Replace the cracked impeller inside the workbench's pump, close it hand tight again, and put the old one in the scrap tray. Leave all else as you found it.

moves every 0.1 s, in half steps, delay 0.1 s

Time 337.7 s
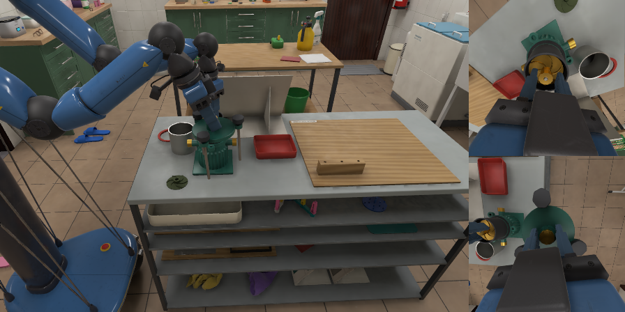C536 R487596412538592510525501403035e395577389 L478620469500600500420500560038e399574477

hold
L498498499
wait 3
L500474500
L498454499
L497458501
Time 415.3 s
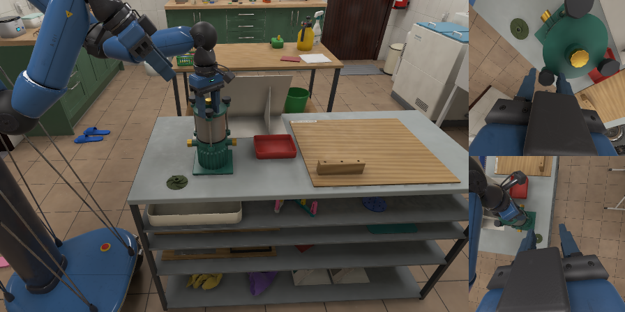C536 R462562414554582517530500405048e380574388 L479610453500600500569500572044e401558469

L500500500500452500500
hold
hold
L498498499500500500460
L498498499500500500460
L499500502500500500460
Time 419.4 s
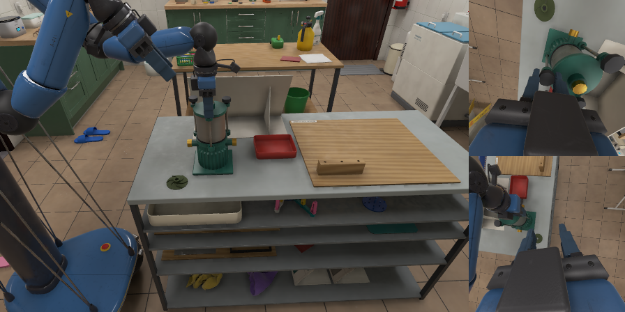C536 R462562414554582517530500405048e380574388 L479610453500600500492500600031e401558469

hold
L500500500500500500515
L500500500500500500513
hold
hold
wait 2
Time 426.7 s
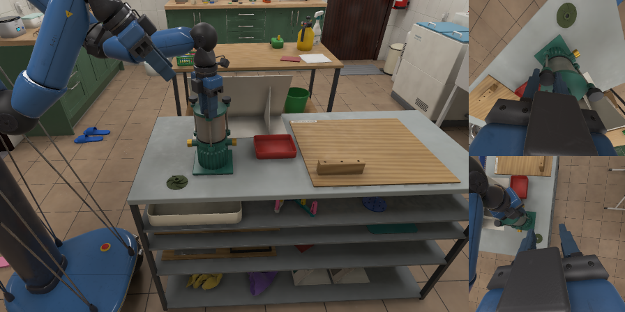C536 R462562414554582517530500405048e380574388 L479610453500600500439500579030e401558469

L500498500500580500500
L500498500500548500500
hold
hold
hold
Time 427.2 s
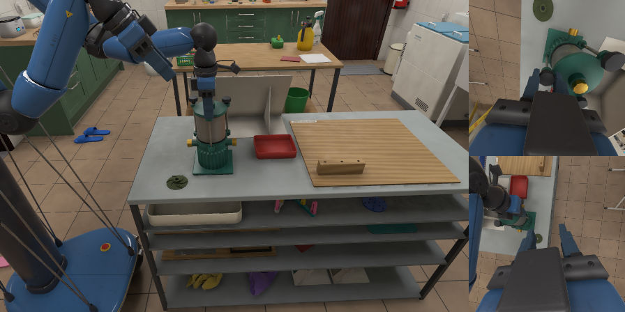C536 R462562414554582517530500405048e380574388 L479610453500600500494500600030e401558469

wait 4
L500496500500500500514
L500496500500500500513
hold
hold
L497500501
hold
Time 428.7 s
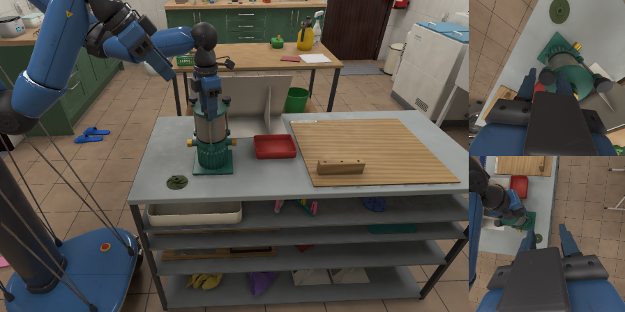C536 R462562414554582517530500405048e380574388 L479610453500600500442500581043e401558469

L497500501500390500500
L500500500500392500500
L500500500500392500500
L500498500500390500500
L500498500499390502500
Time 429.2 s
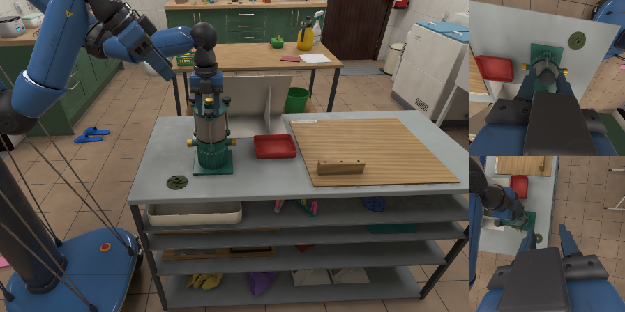C536 R462562414554582517530500405048e380574388 L479610453500600500400500491043e401558469

L500500500499392502500
L500500500502392501500
L498500499502390501500
L498498499500390500500
L500500500500392500500
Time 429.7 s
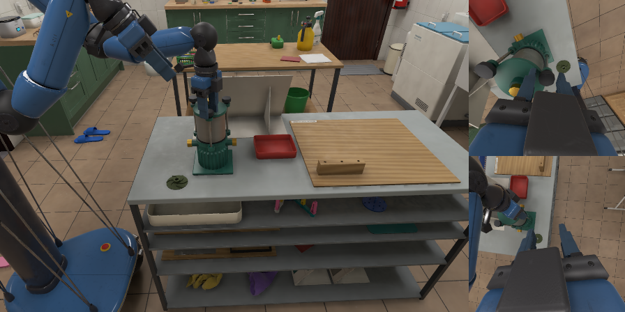C536 R462562414554582517530500405048e380574388 L479610453500600500459500409043e401558469

L500500500500392500500
L500498500500392500500
L499498502500390500500
L500498500500390500500
L500500500500392500500
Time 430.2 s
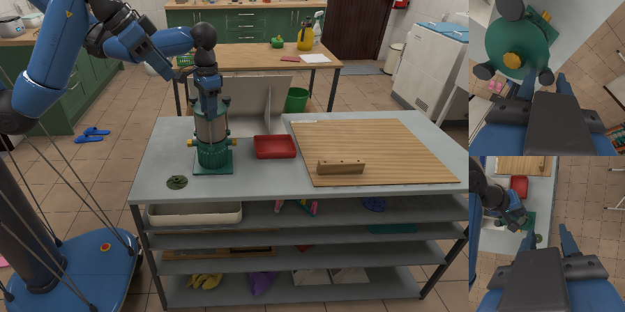C536 R462562414554582517530500405048e380574388 L479610453500600500558500419043e401558469

L500500500500392500500
L498500499500390500500
L498500499500390500500
L500498500500392500500
L499498502500392500500
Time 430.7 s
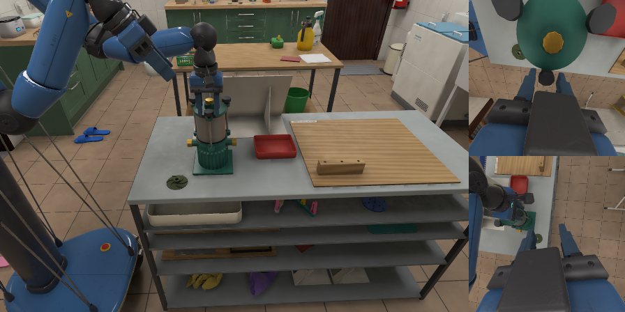C536 R462562414554582517530500405048e380574388 L479610453500600500600500499043e401558469

L499500502500390500500
L500500500502398501500
L500498500502410501500
L498498499500436500500
L498500499500470500500
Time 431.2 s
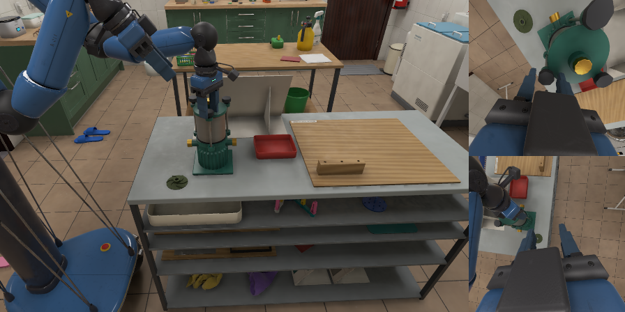C536 R462562414554582517530500405048e380574388 L479610453500600501552500585043e401557469

L500500500
hold
L500500500500502500460
L500500500500500500460
L500500500500500500460
L498498499500500500462
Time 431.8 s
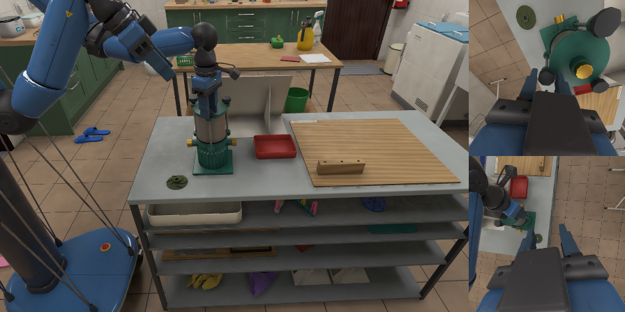C536 R462562414554582517530500405048e380574388 L479610453500600500546500589032e401557469

L499498502
hold
L499498502500526500500
L499498502500570500500
L499498502498600499500
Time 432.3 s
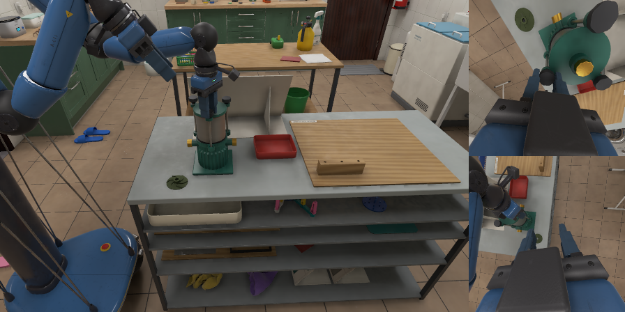C536 R462562414554582517530500405048e380574388 L479610453500600500559500581030e401557469

L499498502498608499500
L499498502500608500500
L499498502500610500500
L501498503500610500500
L501498503500608500500
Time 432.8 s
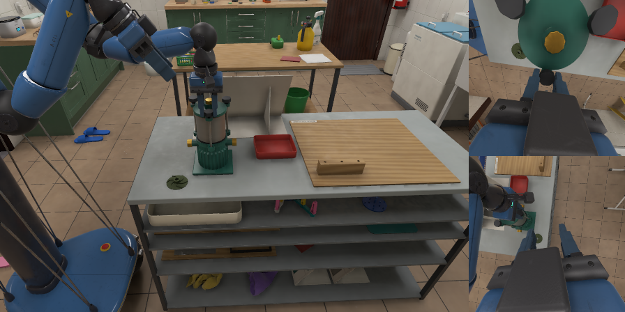C536 R462562414554582517530500405048e380574388 L479610452500600500600500491030e401558469

L501498503500608500500
L501498503500610500500
L502498501500610500500
L502498501498610499500
L502498501498608499500
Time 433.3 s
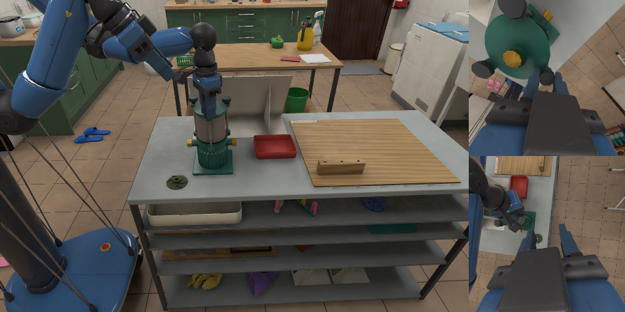C536 R462562414554582517530500405048e380574388 L479610453500600500542500409030e401558469

L502498501500608500500
L502498501500610500500
L502498501498610499500
L502498501498608499500
L502498501498608499500
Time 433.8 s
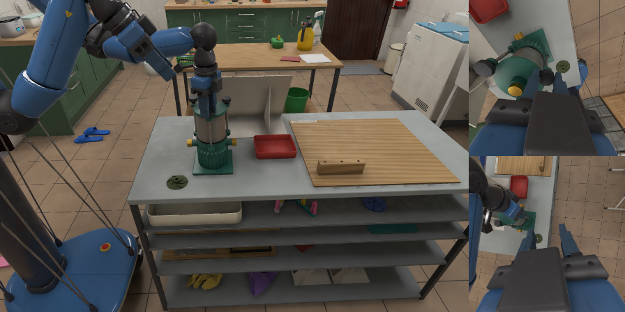C536 R462562414554582517530500405048e380574388 L479610453500600500443500418030e401558469

L502498501498610499500
L501498498498610499500
L501498498500610500500
L500498500500610500500
L500498500500608500500
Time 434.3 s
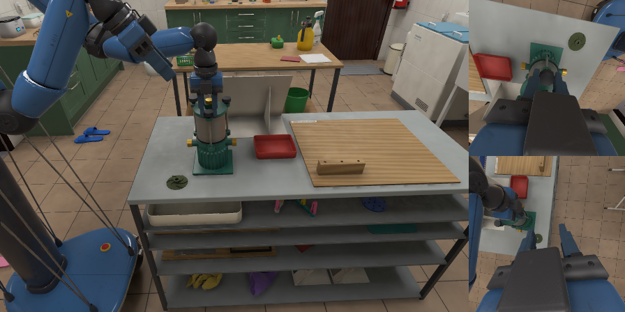C536 R462562414554582517530500405048e380574388 L479610453500600500400500498030e401558469

L500498500500608500500
L500498500500610500500
L500498500500610500500
L500498500500602500500
L500498500500590500500
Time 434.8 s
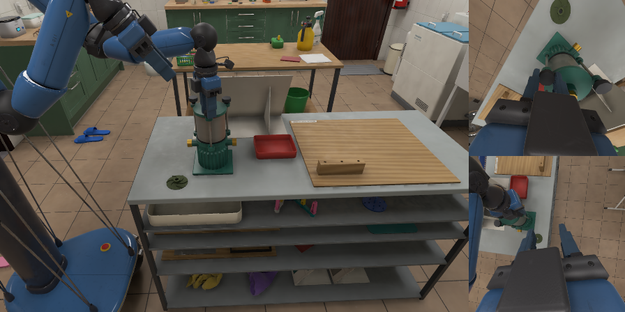C536 R462562414554582517530500405048e380574388 L479610453500600500456500590030e401558469

L500498500500564500500
L500498500500530500500
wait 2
L499498502500500500515
L499498502500500500513
hold
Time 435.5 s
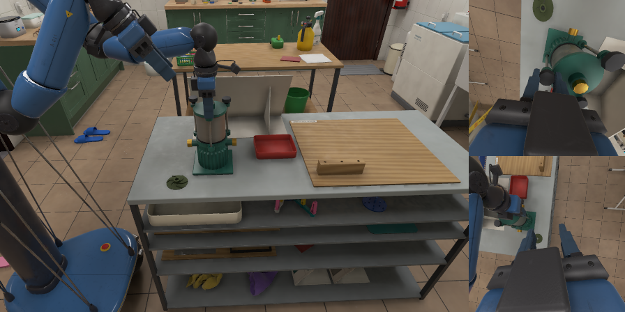C536 R462562414554582517530500405048e380574388 L479611453500600500494500600030e401558469

hold
L498500499
hold
L498500499500492500500
L500500500500454500500
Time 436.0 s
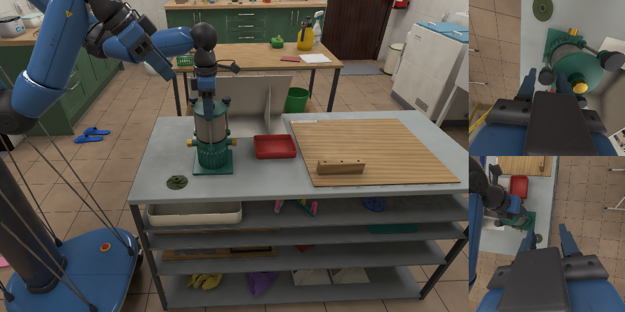C536 R462562414554582517530500405048e380574388 L479610453500600500494500600043e401558469

L500500500500412500500
L500498500500394500500
L498498499500392500500
L500500500500392500500
L500500500500390500500
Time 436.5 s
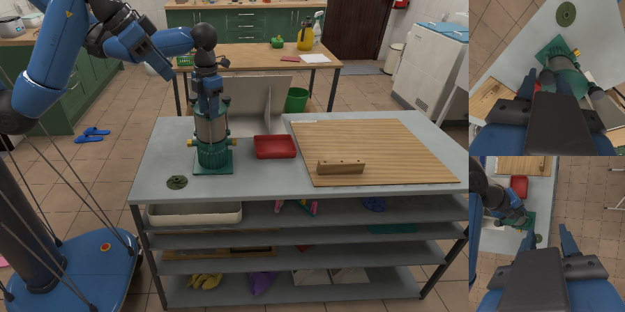C536 R462562414554582517530500405048e380574388 L479610453500600500426500568043e401558469

L500498500500390500500
L498500499500392500500
L498500499500392500500
L500498500500392500500
L500498500500390500500
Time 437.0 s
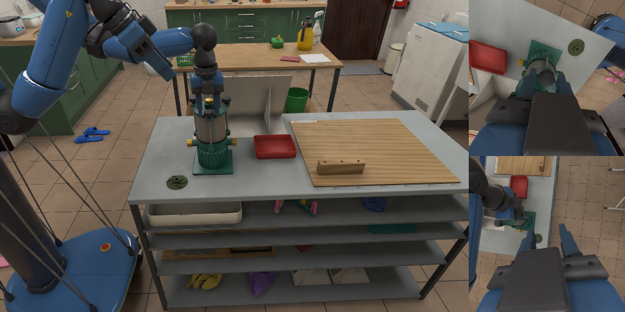C536 R462562414554582517530500405048e380574388 L479611453500600500405500470043e401558469

L500500500500390500500
L500500500500390500500
L500500500500390500500
L500498500500392500500
L497498501500392500500
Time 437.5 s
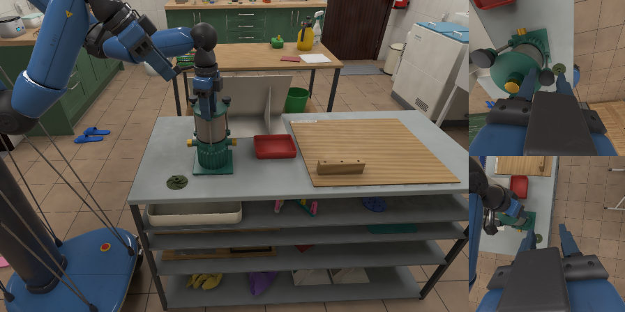C536 R462562414554582517530500405048e380574388 L479610453500600500478500402043e401558469

L497500501500390500500
L500500500500390500500
L500498500500392500500
L500498500500392500500
L500500500500390500500
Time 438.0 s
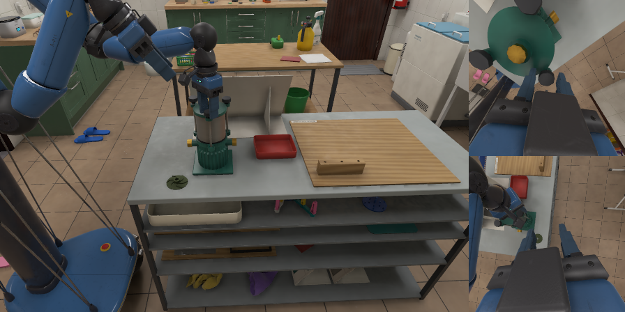C536 R462562414554582517530500405048e380574388 L479610453500600500573500432043e401558469

L500500500500390500500
L500500500500392500500
L500500500500392500500
L498500499500392500500
L497498501500394500500
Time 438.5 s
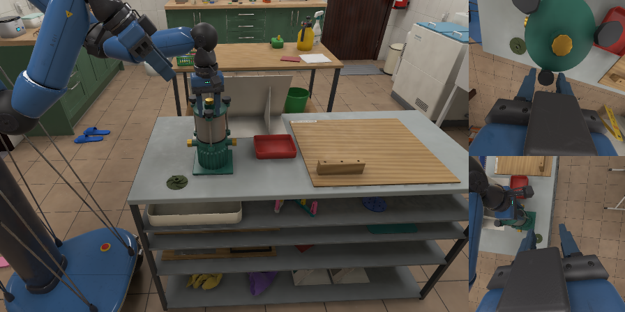C536 R462562414554582517530500405048e380574388 L479610453500600500596500529043e401558469

L499498502500402500500
L500500500500420500500
L500500500500454500500
hold
hold
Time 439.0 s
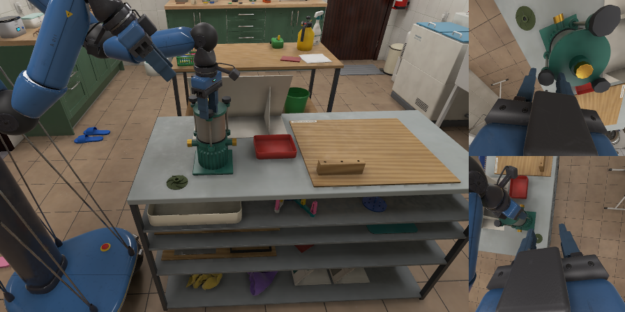C536 R462562414554582517530500405048e380574388 L479610453500600500547500588043e401558469

L498498499500500500460
L498500499500500500460
L500500500500500500460
hold
L500498500501500498463
hold
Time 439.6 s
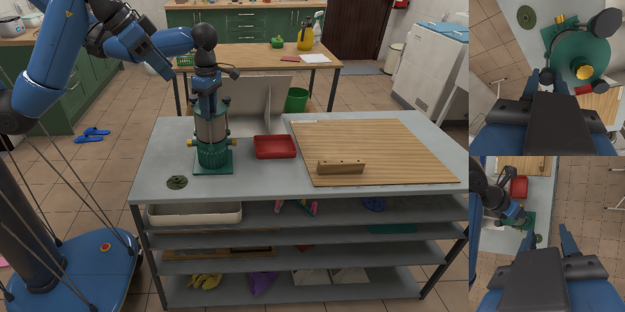C536 R462562414554582517530500405048e380574388 L479610453500600500546500589031e401558469

L500498500500508500500
L500500500500546500500
L500500500500588500500
L500500500500606500500
L500500500500608500500
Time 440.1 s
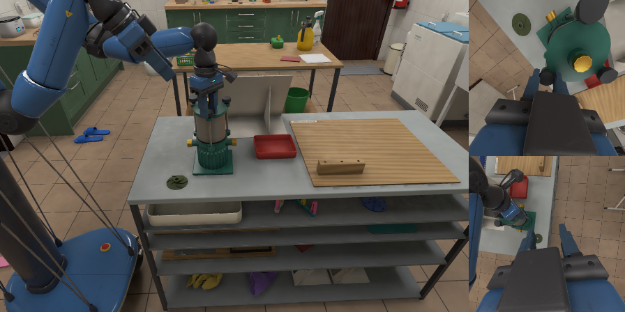C536 R462562414554582517530500405048e380574388 L479610453500600500574500568030e401558469

L500500500500608500500
L502500501500610500500
L502500501498610499500
L502500501498608499500
L502500501500610500500
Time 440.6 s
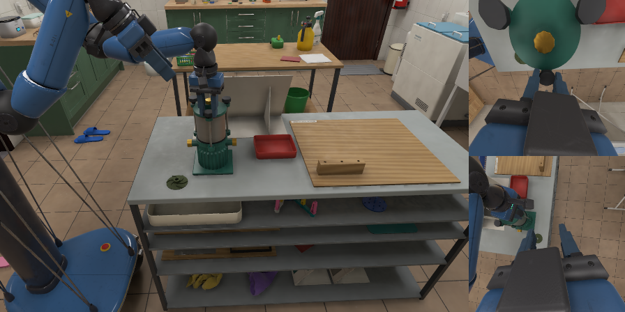C536 R462562414554582517530500405048e380574388 L479611453500600500596500471030e401558469

L502500501500610500500
L502500501498608499500
L502500501498608499500
L502500501498610499500
L502500501498610499500
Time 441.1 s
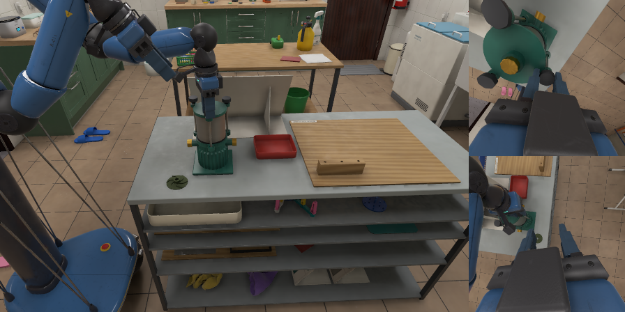C536 R462562414554582517530500405048e380574388 L479611453500600500523500403030e401558469

L500500500498610499500
L500500500498610499500
L500500500498610499500
L500498500498608499500
L500498500497608501500
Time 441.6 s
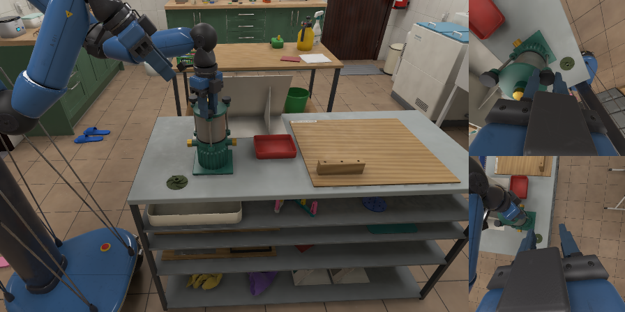C536 R462562414554582517530500405048e380574388 L479611453500600500427500432030e401558469

L500498500499602502500
L500498500500566500500
L500498500500528500500
hold
hold
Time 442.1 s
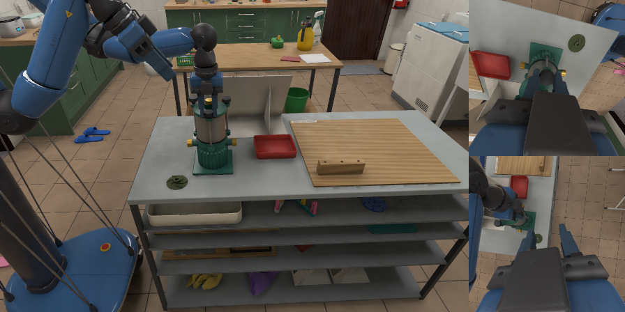C536 R462562414554582517530500405048e380574388 L479611453500600500400500495030e401558469

L500500500500536500500
L500500500500562500500
L500500500500546500500
hold
hold
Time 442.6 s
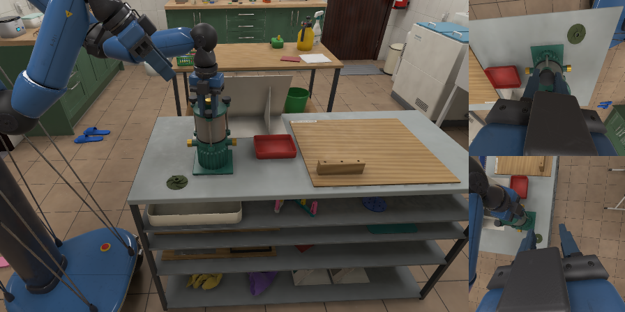C536 R462562414554582517530500405048e380574388 L479611453500600500403500523030e401558469

hold
hold
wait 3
L500502500500536500500
L500502500500564500500
L500502500500548500500
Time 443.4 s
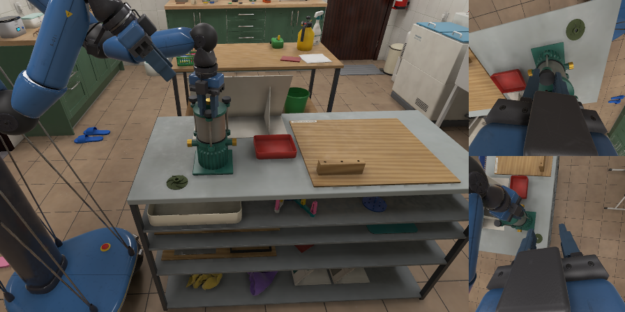C536 R462562414554582517530500405048e380574388 L479611453500600500408500540030e401558469

L500502500500520500500
hold
hold
L500500500500504500515
L500500500500504500513
hold
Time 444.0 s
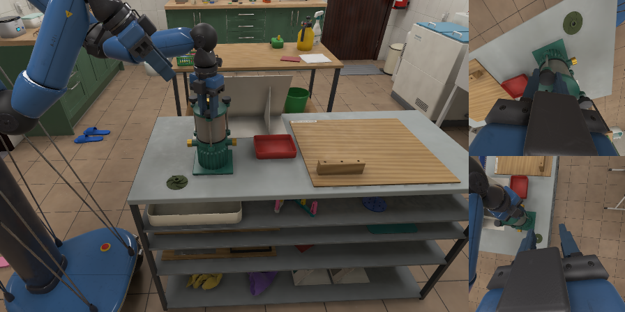C536 R462562414554582517530500405048e380574388 L479611453500600500414500552031e401558469

hold
hold
hold
L498500499
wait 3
L500478500
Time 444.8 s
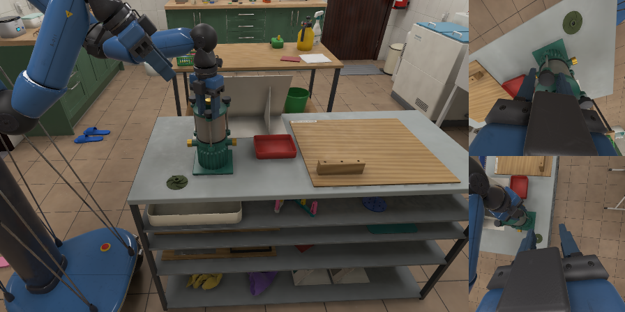C536 R462562414554582517530500405048e380574388 L479611453500600500415500553044e401558469

L500460500
L499462502500498500500
L495474504499492502500
L493484508497468501500
L493488512497444501500
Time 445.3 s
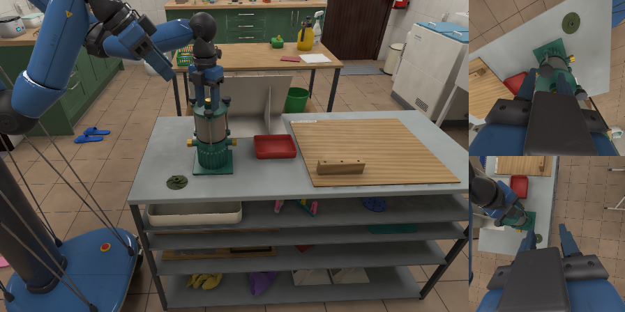C536 R462562414554582517530500405048e380574388 L479604453500600500414500551044e402557469

L489490519496424502500
L487490523496410502500
L484490523497406501500
L483490522496404500500
L484492523495404501500
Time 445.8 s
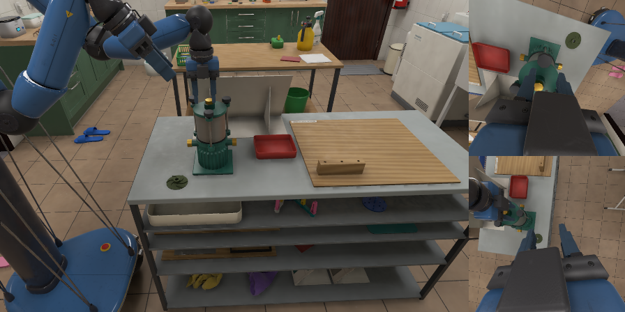C536 R462562414554582517530500405048e380574388 L476601458501600496402500480044e399561472

L484496528495404501500
L484498528495404501500
L482502527496404502500
L483502525496404502500
L487502523495404501500
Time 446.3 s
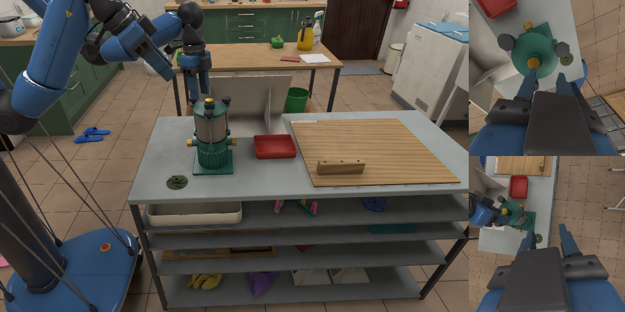C536 R462562414554582517530500405048e380574388 L471600465505600494457497410044e393566477

L488504521495402501500
L488504521496404500500
L488506521497404501500
L487506523496404502500
L487508523495406501500
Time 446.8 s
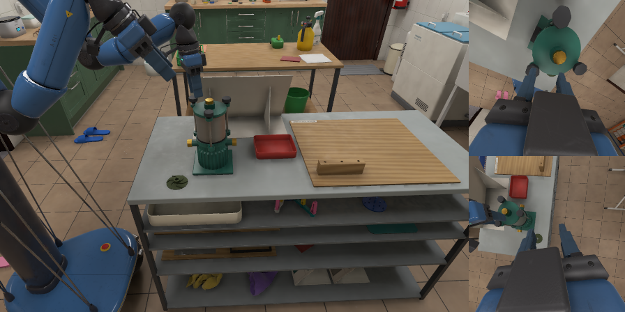C536 R462562414554582517530500405048e380574388 L468601471509599496546492412044e387570479

L487508523496412500500
L489506519497430501500
L490504513497450501500
L494502506497474501500
L499500502500492500500
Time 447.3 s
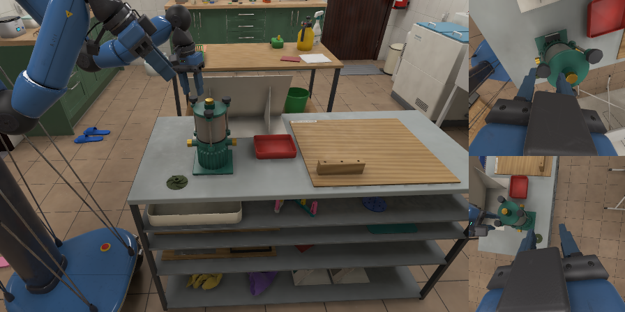C536 R462562414554582517530500405048e380574388 L465603477510599499593490465044e384572480

hold
hold
hold
L498502499499500509500
L496508500500500516500
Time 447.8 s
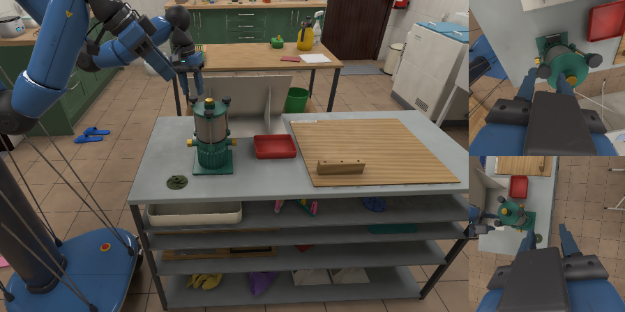C536 R462562414554582517530500405048e380574388 L465603477510599500594490469044e384572480

L496516500501500514500
L497522501501500510500
L500524500
L498522499
L497512501
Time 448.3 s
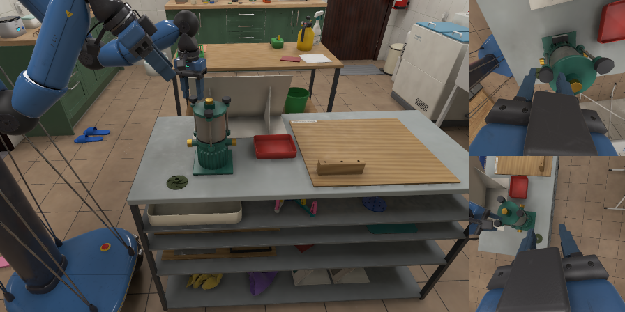C536 R462562414554582517530500405048e380574388 L464608477500600500595500469044e387570480

hold
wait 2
L500500500500500500460
L500500500500500500460
L498500499500500500460
hold
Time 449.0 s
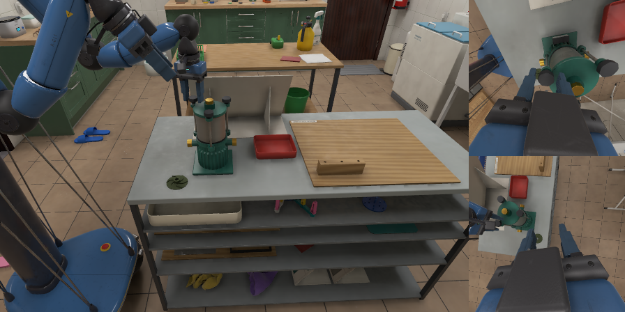C536 R462562414554582517530500405048e380574388 L464609477500600500595500469044e387571480

hold
L500498500
L500498500500500500465
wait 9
L500496500
hold
hold
L500498500500516500500
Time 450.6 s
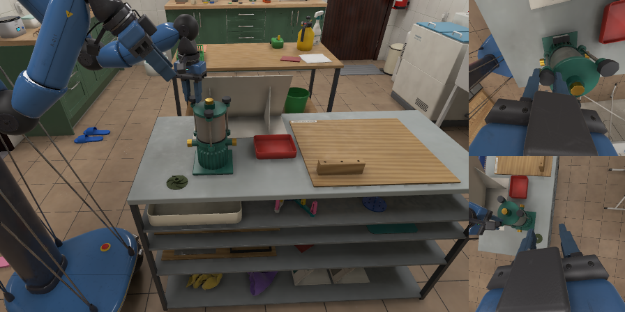C536 R462562414554582517530500405048e380574388 L464609477500600500595500469031e386571480

L500498500500536500500
L500500500500566500500
L500500500500594500500
L500500500500606500500
L500500500498610499500
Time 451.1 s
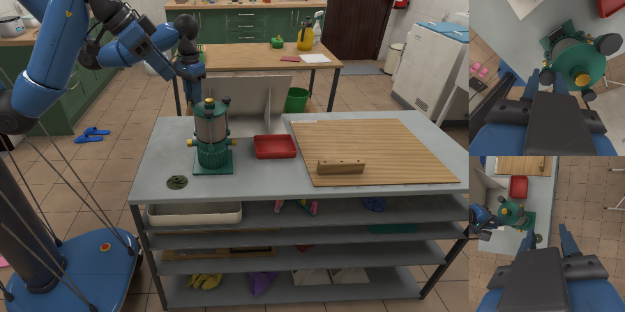C536 R462562414554582517530500405048e380574388 L464609477500600500569500428031e387571480

L500500500498610499500
L500500500500608500500
L500498500500608500500
L500500500498610499500
L500500500498610499500
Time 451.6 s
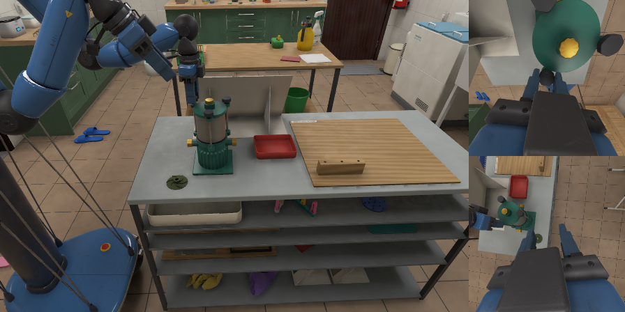C536 R462562414554582517530500405048e380574388 L464609477500600500473500404031e386571480

L500500500500610500500
L500500500499610502500
L500500500499608502500
L500500500500608500500
L500500500500610500500
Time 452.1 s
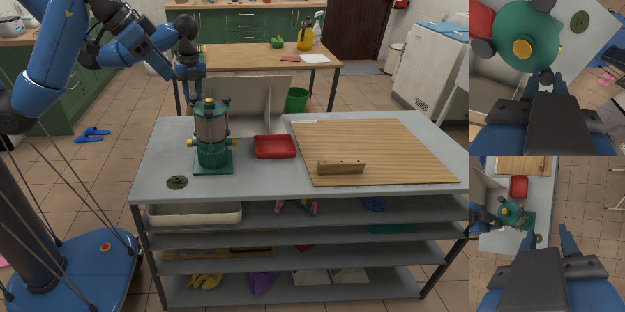C536 R462562414554582517530500405048e380574388 L464610477500600500403500475031e386571480

L500500500500610500500
L502500501500610500500
L502500501500608500500
L502498501500606500500
L502498501500592500500
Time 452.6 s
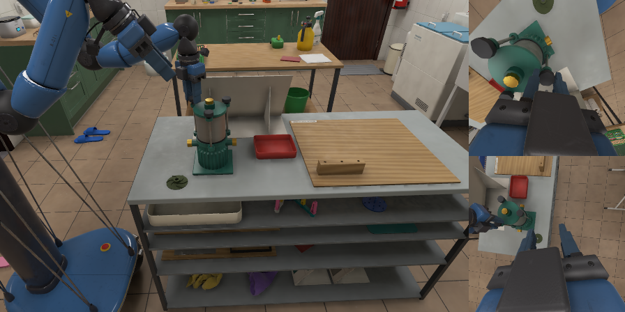C536 R462562414554582517530500405048e380574388 L464610477500600500430500572031e386571480

L502500501500572500500
L500498500500542500500
hold
hold
hold
